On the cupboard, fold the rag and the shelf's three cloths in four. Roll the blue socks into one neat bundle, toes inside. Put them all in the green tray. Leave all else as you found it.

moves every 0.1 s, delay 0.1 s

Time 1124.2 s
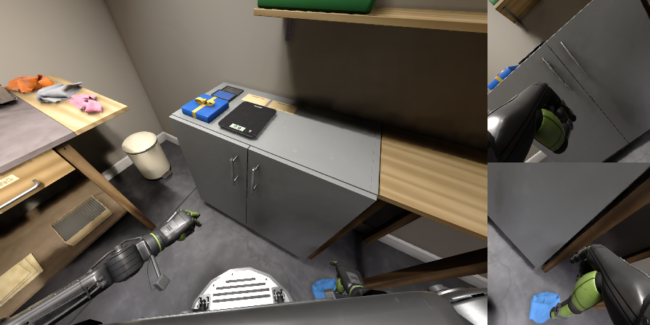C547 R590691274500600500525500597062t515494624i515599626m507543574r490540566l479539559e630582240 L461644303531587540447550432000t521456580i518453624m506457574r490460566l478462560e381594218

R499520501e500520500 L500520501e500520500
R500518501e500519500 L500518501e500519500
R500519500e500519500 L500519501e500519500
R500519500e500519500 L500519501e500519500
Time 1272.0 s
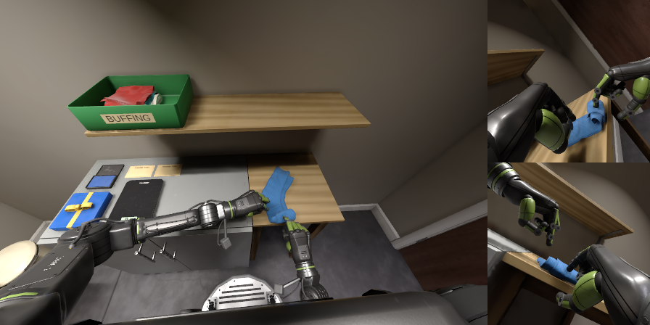C548 R542659312484552584499415553028t515517624i515576626m506544574r490540566l479539559e594615212 L522646322564573523431569476000t521456580i517453624m506457574r490460566l478462560e409605279

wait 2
R499500499t501497500i500503500
R499501500499500500500t501495500i500505500
R499501502498500499500t500495500
R499502503497500499500t500496500i500504500
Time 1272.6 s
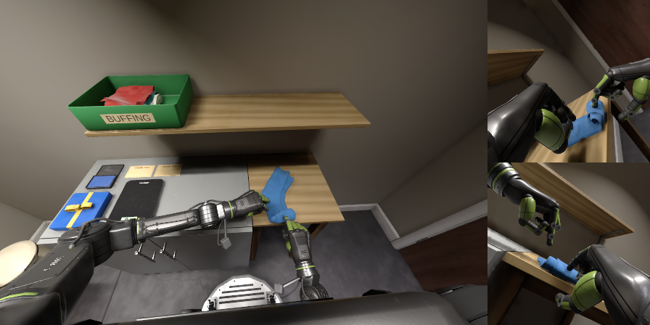C548 R542659313485553584499415553032t515515624i515579626m506544574r490540566l479540559e594616212 L522646322564573523431569476000t521456580i517453624m506457574r490460566l478462560e409605279

R499502503497500500500t500496500i500504500
R500502503497500500500t500496500i500504500
R500502503
R499501502498500500500t500496500i500503500
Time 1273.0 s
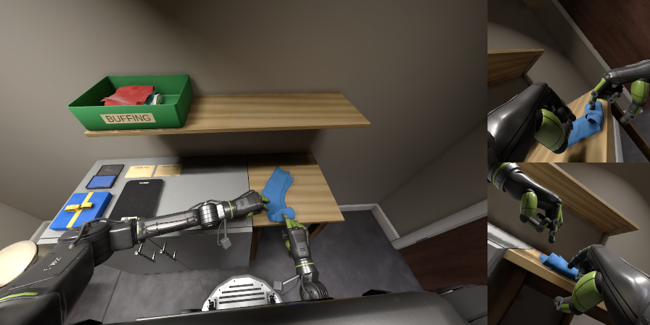C548 R542661314485557581499418557039t515509624i515584626m506544574r490540566l479540559e594616212 L522646322564573523431569476000t521456580i517453624m506457574r490460566l478462560e409605279

R499501502497500500500
R499501502t500496500i500504500
R499501502498500500500t500498500
R499501502t500497500i500503500
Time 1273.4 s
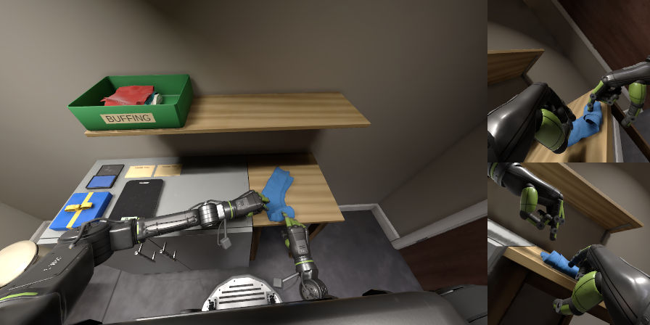C548 R542661315485559579499420560044t515506625i515587626m506544574r490540566l479540559e593616212 L522646322564573523431569476000t521456580i517453624m506457574r490460566l478462560e409605279

R500500501499500500500
R500500501
hold
hold
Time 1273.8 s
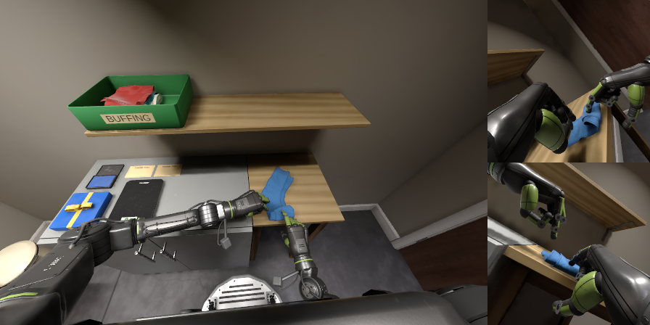C548 R542662316485561578499421561049t515503625i515591626m506544574r490540566l479539559e593617212 L522646322564573523431569476000t521456580i517453624m506457574r490460566l478462560e409605279

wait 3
R500500499
R500501499
hold
R499500500
